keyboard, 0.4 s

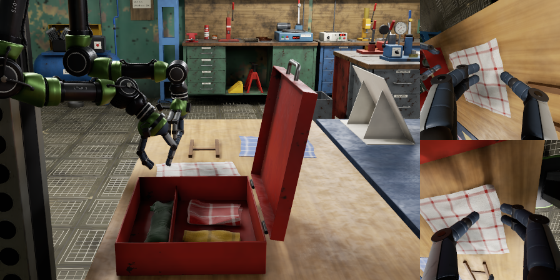R -155 466 1428, 13 99 -1, -99 13 6, 37, tips 0 -28 146, 12 26 146, -12 27 146. L -125 458 1674, -12 83 -55, 23 56 80, 37, tips 0 27 145, 12 -26 147, -12 -26 147. Base. Camera 545, 0 27 96, 100 0 0

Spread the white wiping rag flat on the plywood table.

R> d35 r7 s2 q1 j1 L> d14 r5 s20 i8 e12 l4
